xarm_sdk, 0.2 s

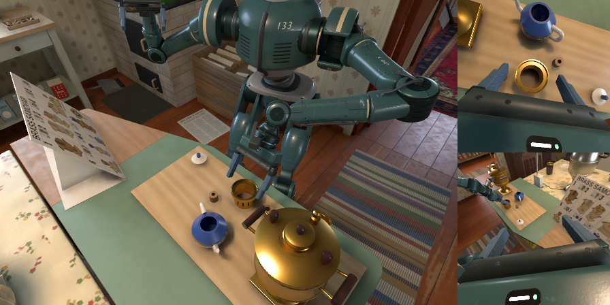R 286 -346 362, 72 52 -46, 63 -77 13, 110. L 520 122 91, 56 -17 -81, -28 -96 0, 98. Base. Camera 930 323 672, -60 -36 -71, -47 88 -4
right.set_servo_cartesian([286.2, -346.4, 362.3, 164.8, -61.4, 52.7])
right.set_gripper_position(850)
left.set_servo_cartesian([519.7, 122.5, 90.8, -180.0, -36.0, -16.4])
left.set_gripper_position(757)
base.move(0.0, 0.0, 0.0)

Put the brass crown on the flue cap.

right.set_servo_cartesian([286.3, -346.3, 362.4, 164.8, -61.4, 52.7])
left.set_servo_cartesian([519.7, 122.5, 72.8, -180.0, -36.0, -16.9])
